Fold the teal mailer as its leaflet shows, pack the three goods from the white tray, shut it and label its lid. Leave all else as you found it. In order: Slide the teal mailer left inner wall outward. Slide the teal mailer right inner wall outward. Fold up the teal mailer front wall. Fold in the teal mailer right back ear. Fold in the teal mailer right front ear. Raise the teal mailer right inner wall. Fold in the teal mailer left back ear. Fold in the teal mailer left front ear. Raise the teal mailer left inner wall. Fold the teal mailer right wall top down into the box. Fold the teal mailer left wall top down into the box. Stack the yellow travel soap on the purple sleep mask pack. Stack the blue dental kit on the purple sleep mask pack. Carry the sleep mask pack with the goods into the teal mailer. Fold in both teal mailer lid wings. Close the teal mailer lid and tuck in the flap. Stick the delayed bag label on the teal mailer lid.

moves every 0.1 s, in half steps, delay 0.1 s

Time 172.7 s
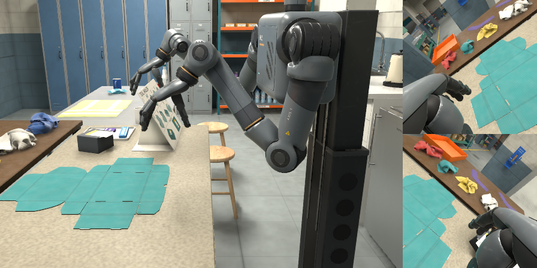C517 R448561605501600500400501494096t517487622i529606623m506607625r482607621e542565627 L473566501499600500600501506096t517513622i529394623m506393625r482393621e555581481

hold
Lt501500500i500499500
Lt520488503i501493497m500496500r500499500
Lt550459496i502480489m500486497r499492497
Lt558429478i503472482m500473491r498484493
Lt534412459i504468474m500464482r497471483
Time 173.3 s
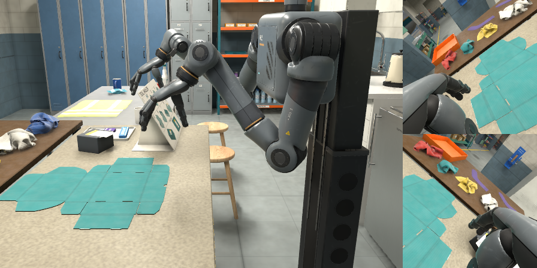C517 R448561605501600500400501494096t517487622i529606623m506607625r482607621e542565627 L473566501499600500600501506096t541500624i530387620m506388624r482391620e555581481

Lt496424457i502480482
Lt480453472m500486489
Lt485481490i500500499m500495494r499495495
Lt494498501i500502502m500509507r500501500
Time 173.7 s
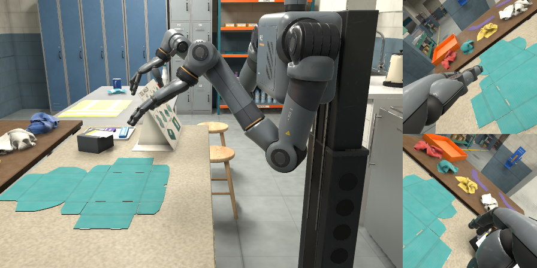C517 R448561605501600500400501494096t517487622i529606623m506607625r482607621e542565627 L473566501499600500600501506030t567402576i533360600m506352606r479362604e555581481

Lt493507510i499512510m500557521r503531516
Lt485513516i498516513m500600495r508581508
Lt475517514i498518512m500591453r508595467
Lt477511509i499512507m500548441r504563442
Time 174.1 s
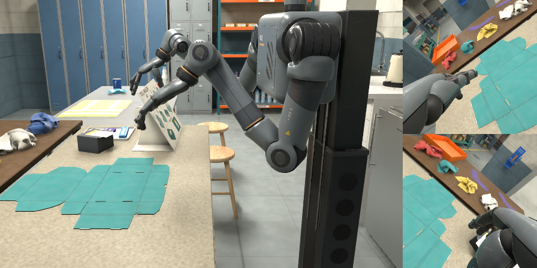C517 R448561605501600500400501494096t517487622i529606623m506607625r482607621e542565627 L473566501499600500600501506000t556412590i531377615m506434616r485422619e555581481

Lt486509503i499508503r501521453
Lt493509498
Lt497507497i500505502m500500496r500500494
Rt501500500i500501500 Lt498508494i500501500r500499496
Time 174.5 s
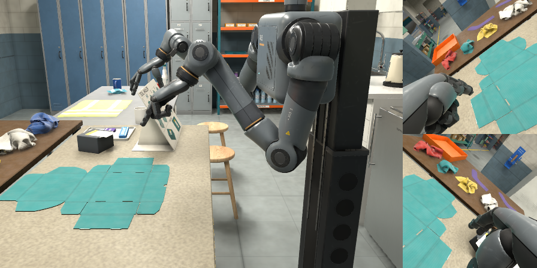C517 R448561605501600500400501494096t517487622i529606623m506607625r482607621e542565627 L473566501499600500600501506000t538413601i530390622m506460566r487463563e555581481

Rt520512503i501507497m500504500r500501500 Lt498506497m500500499
Rt550541496i502520489m500514497r499509497
Rt558571478i503528482m500527491r498516493 Lt499502499
Rt534588459i504532474m500536482r497529483
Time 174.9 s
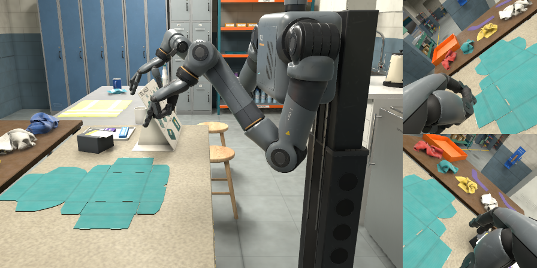C517 R448561605501600500400501494090t554511623i530617618m506617623r481612619e542565627 L473566501499600500600501506000t536422596i529393623m506460564r487462559e555581481

Rt496576457i502520482
Rt480547472m500514489
Rt484519490i500501499m500505494r499505495
Rt493503501i500498502m500491507r500499500
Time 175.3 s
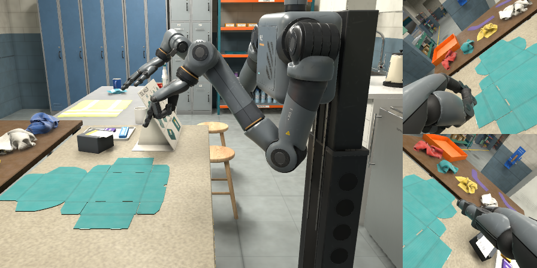C517 R448561605501600500400501494030t567598576i533640600m506649606r479638604e542565627 L473566501499600500600501506000t535423595i529393623m506460564r487462559e555581481

Rt493493510i499488510m500443521r503476514
Rt487486515i497476517m500400495r507423511
Rt478482515i498480514m500408453r508404472
Rt480485509i499488507m500452441r505430444
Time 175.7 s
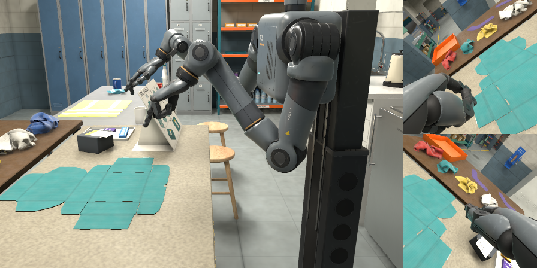C517 R448561605501600500400501494000t557593585i531627611m506588625r482606619e542565627 L473566501499600500600501506000t535423595i529393623m506460564r487462559e555581481

Rt486494501i499492504
Rt494495501i499493503
Rt497497502m500500496r500500493
Rt498498502r500501495
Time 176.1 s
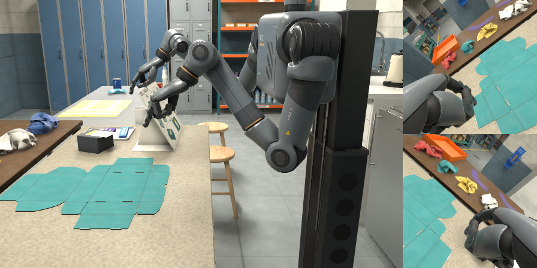C517 R448561605501600500400501494000t537580593i530612619m506540566r487536564e542565627 L473566501499600500600501506000t535423595i529393623m506460564r487462559e555581481

Rt499499501m500500499 L493506502499504502500
Rr500501498 L477518508496512502500
L455536513495520504500
L435554516495530504500
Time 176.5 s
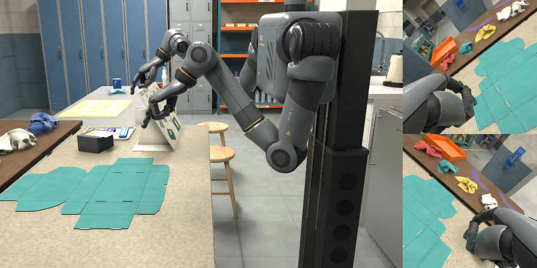C517 R448561605500600500400500494000t535578595i530610620m506540564r487537560e542565627 L469568502498600498600502499000t535423595i529393623m506460564r487462559e554581479

L420574517495536506500
L410592513498540509500
L408604503503540510500
L410610487508534513500
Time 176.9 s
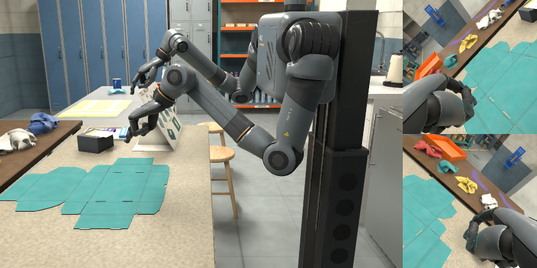C517 R448561605500600500400500494000t535578595i530610620m506540564r487537559e542565627 L451586505494600496596505472000t535423595i529393623m506460564r487462559e550581472

L410610470511526516500
L414604448514518518500e482494464
L422592431517508520500
L431578418516500522500
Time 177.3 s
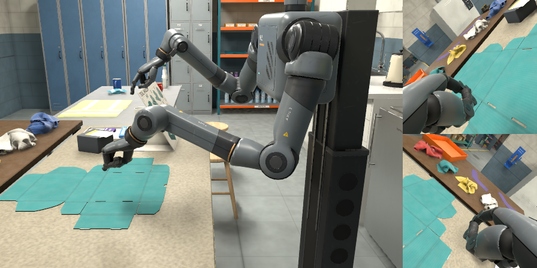C517 R448561605500600500400500494000t535578595i530610620m506540564r487537559e542565627 L432609498483598506588517456000t535423595i529393623m506460564r487462559e546580463

L442560414513494522500
L454544415512490521500
L469530429508488516500
L480518450504490511500
